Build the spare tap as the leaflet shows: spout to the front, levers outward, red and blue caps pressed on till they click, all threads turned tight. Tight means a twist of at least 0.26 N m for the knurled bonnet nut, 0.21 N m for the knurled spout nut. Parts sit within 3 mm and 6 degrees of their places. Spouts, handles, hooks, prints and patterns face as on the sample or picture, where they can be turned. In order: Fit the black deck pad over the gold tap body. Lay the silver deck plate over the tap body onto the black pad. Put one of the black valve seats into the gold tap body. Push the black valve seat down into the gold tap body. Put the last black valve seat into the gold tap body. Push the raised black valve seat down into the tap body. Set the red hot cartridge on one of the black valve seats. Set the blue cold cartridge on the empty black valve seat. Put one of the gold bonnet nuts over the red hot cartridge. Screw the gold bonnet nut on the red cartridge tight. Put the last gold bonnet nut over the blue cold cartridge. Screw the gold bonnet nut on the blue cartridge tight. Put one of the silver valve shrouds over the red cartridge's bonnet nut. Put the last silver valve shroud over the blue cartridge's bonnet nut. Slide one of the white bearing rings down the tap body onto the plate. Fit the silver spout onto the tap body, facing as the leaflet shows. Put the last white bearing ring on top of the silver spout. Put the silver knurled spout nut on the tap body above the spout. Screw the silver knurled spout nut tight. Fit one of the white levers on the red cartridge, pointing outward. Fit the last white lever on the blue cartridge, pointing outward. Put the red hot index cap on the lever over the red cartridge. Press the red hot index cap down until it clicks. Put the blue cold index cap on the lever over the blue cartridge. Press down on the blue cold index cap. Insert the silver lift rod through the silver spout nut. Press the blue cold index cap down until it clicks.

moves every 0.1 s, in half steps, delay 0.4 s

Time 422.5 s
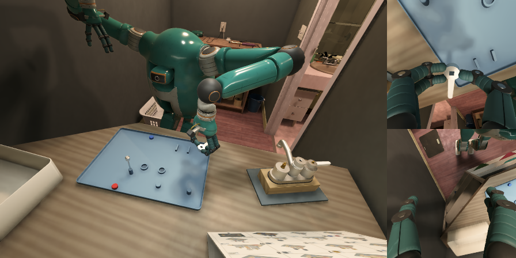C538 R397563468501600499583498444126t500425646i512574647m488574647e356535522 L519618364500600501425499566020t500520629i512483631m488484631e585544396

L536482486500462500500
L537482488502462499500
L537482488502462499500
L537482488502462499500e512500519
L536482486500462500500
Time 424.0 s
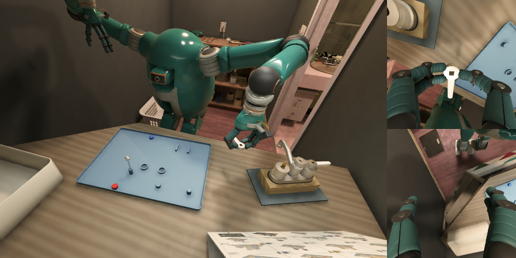C538 R397562468501600499583498444126t500425646i512574647m488574647e355535522 L550603354499600504407500464020t500520629i512483631m488484631e594539412

L536482486502462499500e504504502
L536482486502464499500
L537482488501464497500
L536482489501462497500
L536482489502462499500
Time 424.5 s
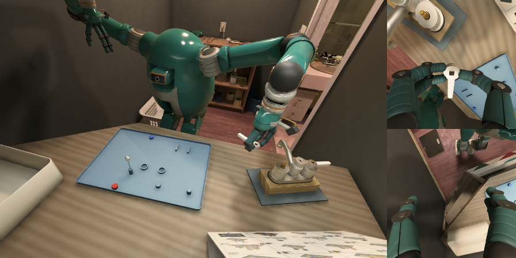C538 R397562468501600499583498444126t500425646i512574647m488574647e355535522 L560598350499600504426502433020t500520629i512483631m488484631e595538414

L536482486502462499500
L536482486501462497500
L536482486501462497500
L537482488501462497500
L537486488502462499500
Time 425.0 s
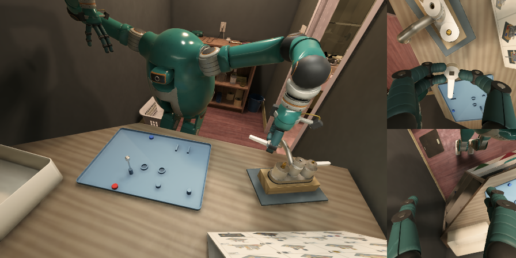C538 R397563468501600499583498444126t500425646i512574647m488574647e356535522 L570593347498600505454504411020t500520629i512483631m488484631e596538415

L536496489502462499500
L531510489501464497500
L522526493501468497500
L509540496502474499500
L503552498
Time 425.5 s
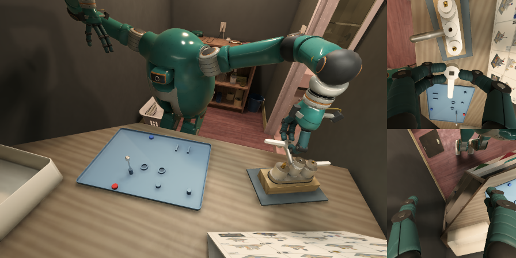C538 R397563468501600499583498444126t500425646i512574647m488574647e356535522 L580589343498600506488505401020t500520629i512483631m488484631e595538413

L500558500500496500500
L500550500
L500534500t500488495i500513492m500512492
L500516500t500487494i500514492m500513492
L498506501
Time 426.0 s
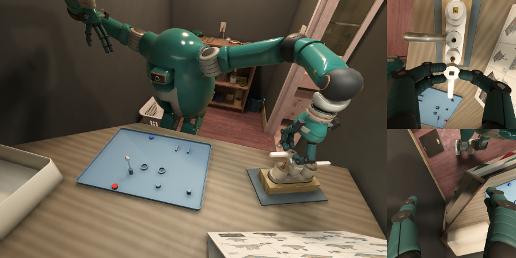C538 R397563468501600499583498444126t500425646i512574647m488574647e356535522 L584599341498600507511507401020t500520629i512483631m488484631e594538412

hold
hold
hold
hold
L500498500
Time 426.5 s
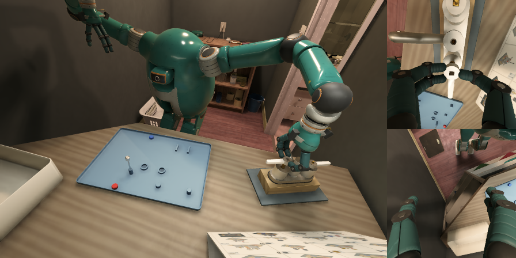C538 R397562468501600499583498444126t500425646i512574647m488574647e356535522 L584606342498600506511507401020t500520629i512483631m488484631e594538412

hold
L499498498
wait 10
L501502502
L502506503
L501506502
L500504500
L500504500
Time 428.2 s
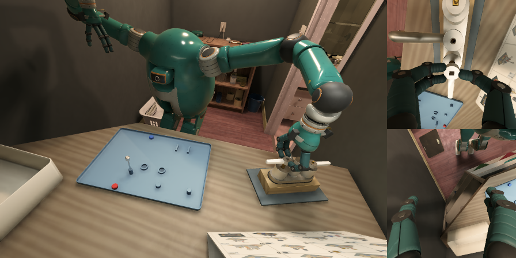C538 R397563468501600499583498444126t500425646i512574647m488574647e355535522 L584605341498600506511507401020t500520629i512483631m488484631e594538412

L500504500
hold
L500502500
hold
hold
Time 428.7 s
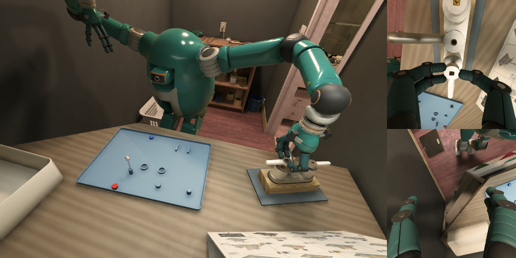C538 R397563468501600499583498444126t500425646i512574647m488574647e355535522 L584607342498600506511507401020t500520629i512483631m488484631e594538412

L500504500t500486494i500515491m500514491
L500508500t500485493i500516490m500515490
L500510500
L500514500t500483492i500517490m500516490
Lt500482491i500518489m500517489
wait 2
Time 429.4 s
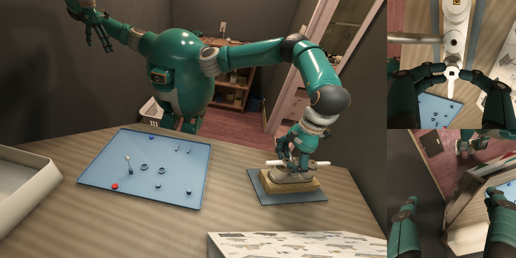C538 R397562468501600499583498444126t500425646i512574647m488574647e356535522 L584607342498600506511506401020t500521629i512483631m488484630e594538412

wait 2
L500516500
L500520500e502508499
L500522500
L502520499
L500520500500500500500
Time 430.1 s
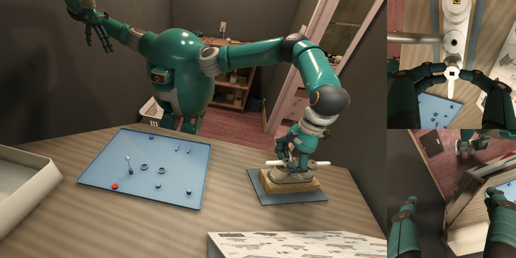C538 R397563468501600499583498444126t500425646i512574647m488574647e355535522 L584608342498600506511506401020t500521629i512484630m488484630e594538412

L500522500499500498500
L500522500
L502522499
L500522500
L501520502500502500500
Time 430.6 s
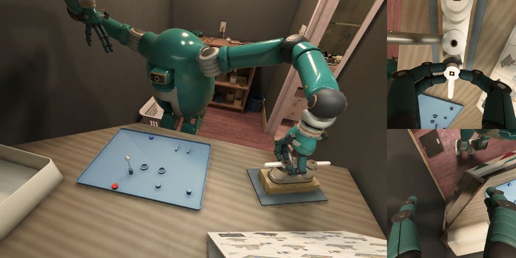C538 R397563468501600499583498444126t500425646i512574647m488574647e355535522 L584610342498600505512505401020t500521629i512484630m488484630e595539412

hold
L500518500
Lt500481489i500516492m500515492
hold
hold
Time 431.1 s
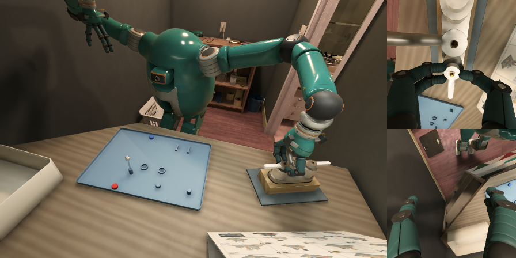C538 R396563468501600499583498444126t500425646i512574647m488574647e355535522 L584612342498600504511504401020t500521629i512484630m488484630e595539412

L500508500
L500502500t500485492i500513494m500512494
L501500502t500495497i500505498m500504498
Lt500501500i500499500m500499500
Lt500503500i500498500m500498500
Lt500504500i500496500m500496500
Lt500504500i500495500m500496500
Lt500504500i500495500m500494500
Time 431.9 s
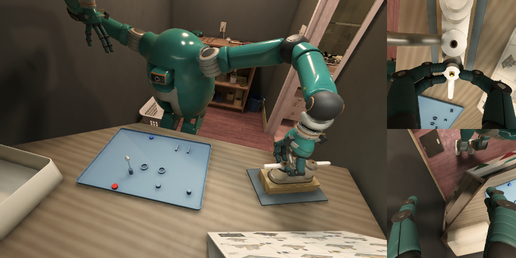C538 R397562468501600499583498444126t500425646i512574647m488574647e355535522 L584612342498600505511505401020t500521629i512484631m488484630e595539412

Lt500501500i500496500
Lt500499500
hold
hold
hold
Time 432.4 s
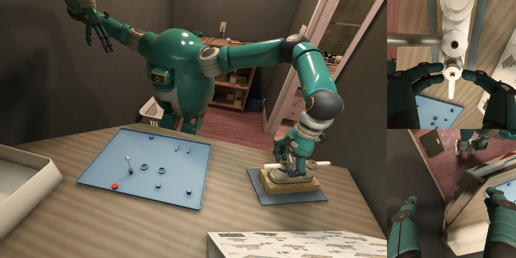C538 R397562468501600499583498444126t500425646i512574647m488574647e355535522 L584612342498600505511505401031t500527629i512478631m488479630e595539412

L499478498
L499454498500498500500t500499501
L494434499500496500500t500497499i500502499m500502499
L483428499500492500500t500498500i500502500m500502500
L447450498500486500500t500497499i500502499
L411480495500480500500t500495499i500504499m500504499
L393500493499478498500t500493497i500506498m500505498
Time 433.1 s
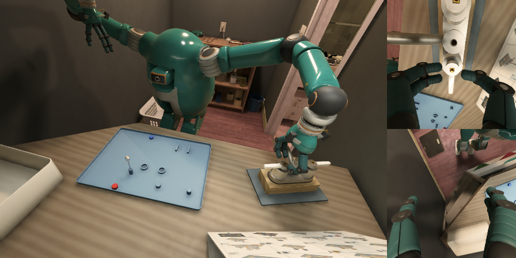C538 R397562468501600499583498444126t500425646i512574647m488574647e355535522 L584607342498600505511505401032t500525629i512476631m488477630e595538413

L390508492499478498500t500501500i500501500m500501500
L391512494500478500500t500504502i500498501m500498501
L391512494500478500500
L391510494500476500500m500498501
L391510494500476500500
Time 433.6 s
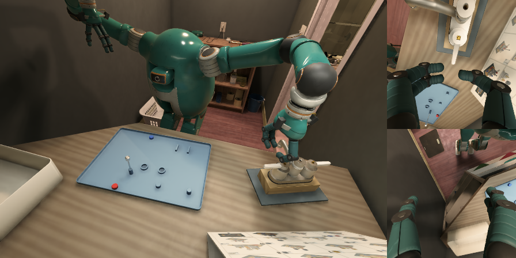C538 R397563468501600499583498444126t500425646i512574647m488574647e355535522 L567596341499600504525504403021t500519628i512481629m488481629e593538410

L391510494498478501500e455516448
L390510495498478501500
L391508494498476501500
L394512494500476500500
L391510494500478500500
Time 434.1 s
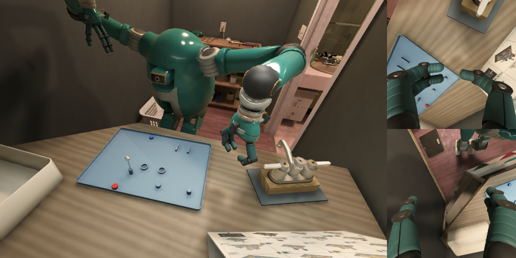C538 R397562468501600499583498444126t500425646i512574647m488574647e355535522 L537599339499600504545504411027t500523629i512479630m488479630e585544396

L391510494500478500500
L391512494498478501500
L391510494498478501500e415508464
L391510494497476499500
L392510495497476499500
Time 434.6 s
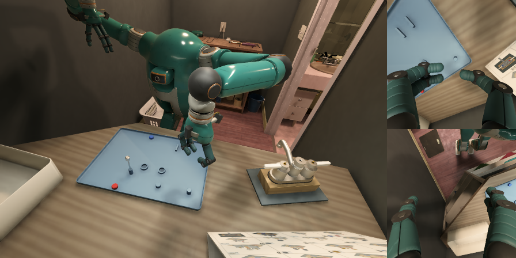C538 R397562468501600499583498444126t500425646i512574647m488574647e355535522 L508602338499600503563503422027t500523630i512479630m488479630e568549382

L394510494500478500500
L393510493500478500500
L391510494498478501500
L395514496497478499500
L417540496497480499500
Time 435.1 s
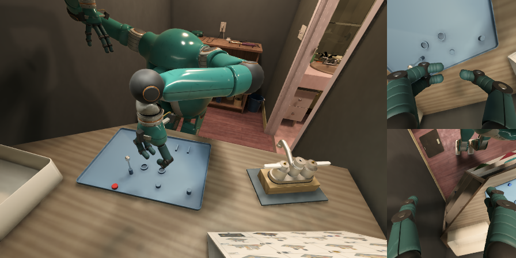C538 R397562468501600499583498444126t500425646i512574647m488574647e355535522 L478604336499600501578501438027t500523630i512479630m488479630e544552372

L441566497497482499500
L472580497498488501500
L492576498
L502562499
L500544500
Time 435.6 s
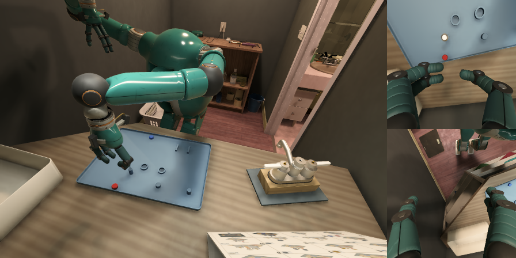C538 R397562468501600499583498444126t500425646i512574647m488574647e355535522 L450609335500600501589500455027t500523630i512479630m488479630e516556371

L498522501
hold
hold
hold
hold
